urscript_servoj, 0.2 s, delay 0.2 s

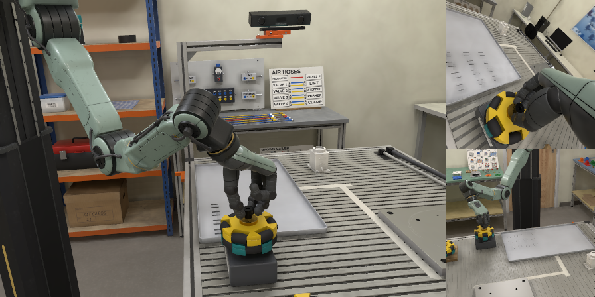R joints 38 37 83 39 -108 -64, 624 -264 153, 0 0 -100, 73 68 0, 18, tips 19 37 149, 31 74 151, 8 74 150, -13 48 80. Torso joints 731. Base. Camera 687 -980 517, -15 94 -30, 99 14 -4
servoj([0.6599, 0.6488, 1.4455, 0.6797, -1.8918, -1.1224])
rq_move(215)
set_thumb([0.019, 0.037, 0.149])
set_index([0.031, 0.074, 0.151])
set_middle([0.008, 0.074, 0.150])
set_ring([-0.013, 0.048, 0.080])
set_torso([0.731])
set_base([0.000, 0.000, 0.0000])

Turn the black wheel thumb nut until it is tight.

servoj([0.6396, 0.5360, 1.6513, 0.5365, -1.7608, -0.7603])
rq_move(254)
set_thumb([0.021, 0.056, 0.142])
set_index([0.029, 0.063, 0.147])
set_middle([0.007, 0.066, 0.146])
set_ring([-0.013, 0.048, 0.074])
set_base([0.000, 0.000, -0.0001])
